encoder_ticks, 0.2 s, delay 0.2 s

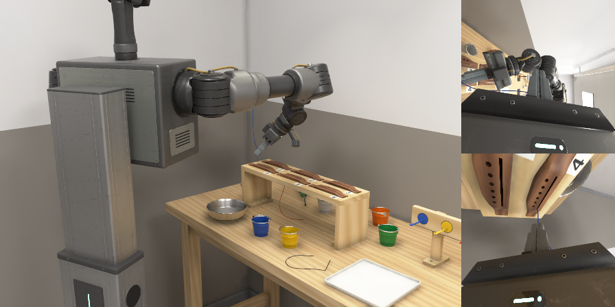R joints 91 29 -112 73 -41 39 50, 609 -135 225, -11 64 -76, -99 -13 3, 0. L joints 80 20 -87 84 -6 16 -26, 631 -107 430, 17 -98 -7, -25 -12 96, 0. Torso joints 842. Base. Camera -1047 -924 726, 85 46 -27, 48 -88 -2
3088,2373,777,2875,1581,2487,2620,0,2956,2275,1064,3000,1979,2225,1747,0,842,0,0,2048

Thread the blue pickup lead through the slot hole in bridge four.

3083,2382,780,2894,1590,2460,2616,2,2949,2272,1065,2992,1981,2231,1752,0,842,0,0,2048
